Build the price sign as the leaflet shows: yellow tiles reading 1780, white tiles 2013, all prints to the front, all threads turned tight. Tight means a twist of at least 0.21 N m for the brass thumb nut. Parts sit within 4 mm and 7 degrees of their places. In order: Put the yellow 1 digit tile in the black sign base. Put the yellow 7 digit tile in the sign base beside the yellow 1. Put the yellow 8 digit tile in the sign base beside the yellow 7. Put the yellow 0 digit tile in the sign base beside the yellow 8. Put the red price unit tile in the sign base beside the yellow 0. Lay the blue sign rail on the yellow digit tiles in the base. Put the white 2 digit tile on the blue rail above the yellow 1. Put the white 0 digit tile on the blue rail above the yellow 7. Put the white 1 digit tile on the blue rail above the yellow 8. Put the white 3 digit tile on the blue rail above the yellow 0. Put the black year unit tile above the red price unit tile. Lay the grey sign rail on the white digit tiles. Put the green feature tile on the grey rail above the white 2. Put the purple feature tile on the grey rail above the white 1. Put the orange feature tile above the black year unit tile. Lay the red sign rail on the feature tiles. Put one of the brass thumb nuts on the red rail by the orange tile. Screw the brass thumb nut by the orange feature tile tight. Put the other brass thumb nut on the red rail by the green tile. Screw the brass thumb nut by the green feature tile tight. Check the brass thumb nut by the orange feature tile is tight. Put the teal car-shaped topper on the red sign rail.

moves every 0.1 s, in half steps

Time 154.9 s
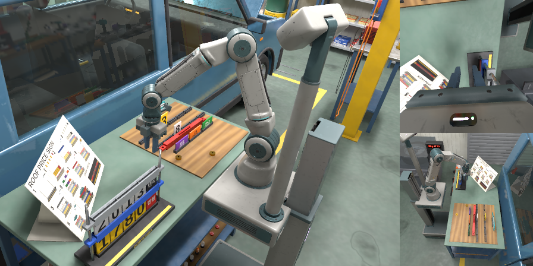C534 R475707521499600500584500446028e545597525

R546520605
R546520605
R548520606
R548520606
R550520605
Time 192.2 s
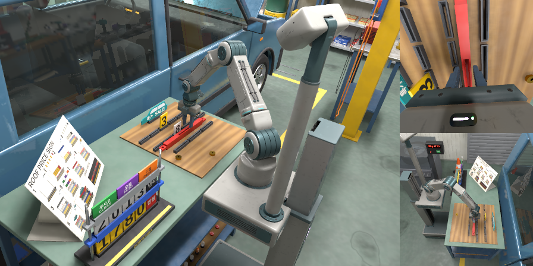C534 R509749630499600501583501444032e546626581

R502546499
R500528500
R500512500
hold
hold
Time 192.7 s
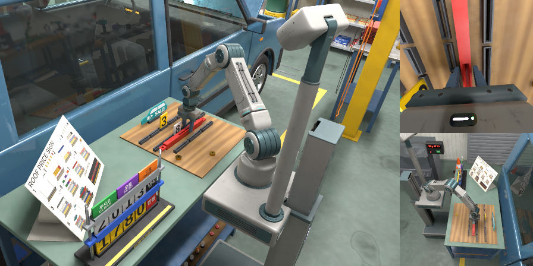C534 R509755630499600501583501444032e544630584

R500500500500500500468
hold
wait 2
R500496500
R500480500
R501456497
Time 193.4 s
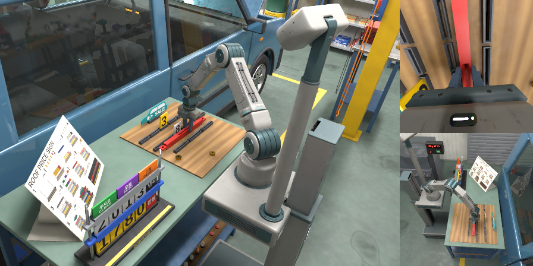C534 R509754630499600501583501444024e544630583

R502426492
R504408482
R500408459
R492418433
R483432413
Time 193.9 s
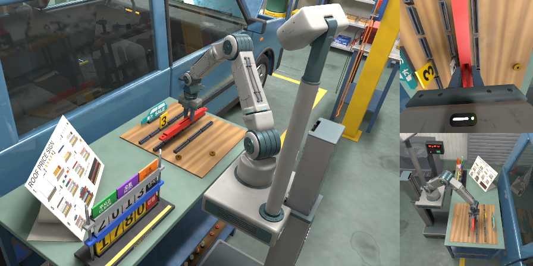C534 R508733622499600501583501444024e549615571

R476440405
R475450402
R473454398
R473458398
R471458399
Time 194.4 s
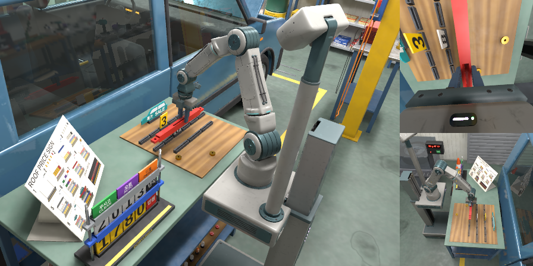C534 R502721599499600501583501444024e551603553

R471458399
R470460398
R470460398
R470460398497498499500
R471460399
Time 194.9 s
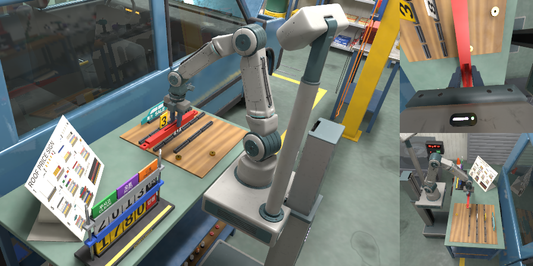C534 R494711573499600501583501444024e554596537

R471462399
R470462398
R470460398
R470460398
R471460399
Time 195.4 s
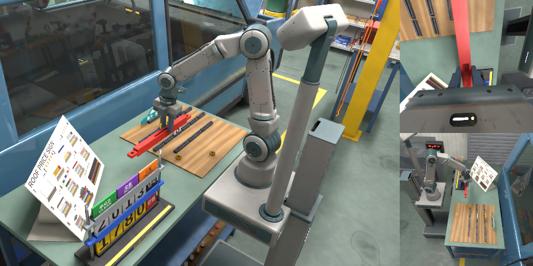C534 R486700543500600500583501445024e557593526

R471462399500498500500
R469462400
R468462399
R470462398
R472462397
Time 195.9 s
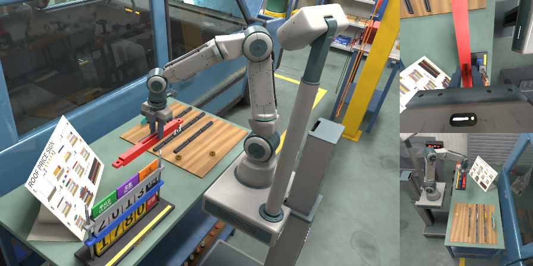C534 R477690517500600501584501446024e556593520

R472464397
R470464398
R470468398
R471472395
R471480395
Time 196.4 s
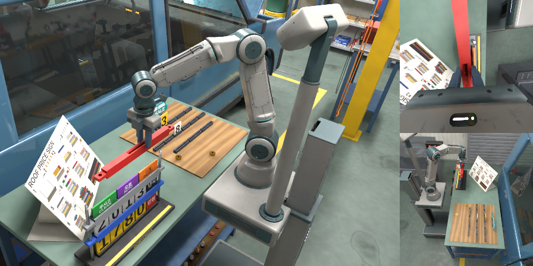C534 R470681490500600501584500445024e548595517

R474498400
R476516413
R484530440
R491532468
R499522489
